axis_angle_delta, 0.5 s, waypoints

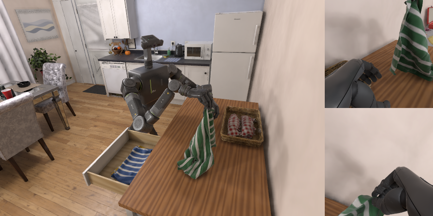R 594 -107 1209, 60 13 -79, 77 17 62, 0, tips 15 37 125, 22 50 126, 4 48 126, -12 47 122, -28 49 110. L 485 78 1015, 7 -58 -81, -97 17 -20, 52, tips 15 -14 124, 21 -80 125, 4 -80 125, -12 -81 122, -28 -82 109. Base. Camera 1010 -882 1674, -63 62 -48, 72 69 -6

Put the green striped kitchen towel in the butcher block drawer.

right position: 0.0 0.0 0.5; rotation: 0.01 0.04 -1.00 3.4; thumb: 0.3 2.0 -0.8; index: -0.2 -1.0 -0.4; middle: 0.1 -0.6 -0.3; ring: 0.0 0.1 0.0; little: 0.0 0.0 0.0
left position: 0.2 -2.1 -1.4; rotation: -0.61 0.23 0.76 21.2; gripper: 5.2; thumb: 0.0 0.1 0.0; index: 0.0 0.0 0.0; middle: 0.0 0.0 0.0; ring: 0.0 0.0 0.0; little: 0.0 0.0 0.0
base: 0.0 0.0 0.0
